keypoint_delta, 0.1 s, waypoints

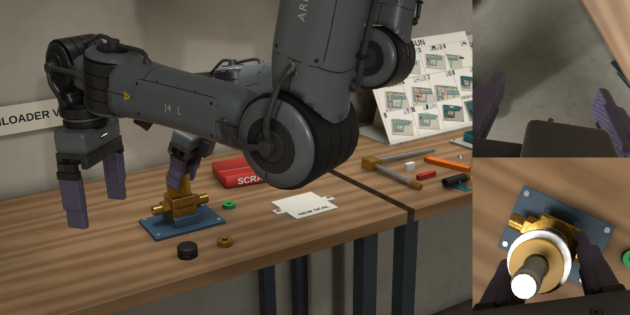R -140 463 1221, -33 93 17, 48 1 88, 49. L -220 350 829, 0 100 0, 34 0 94, 94. Base. Camera 1421, -2 33 94, 100 5 0

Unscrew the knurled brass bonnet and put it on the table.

R504500518515500473467500469 L500500501 B500500500
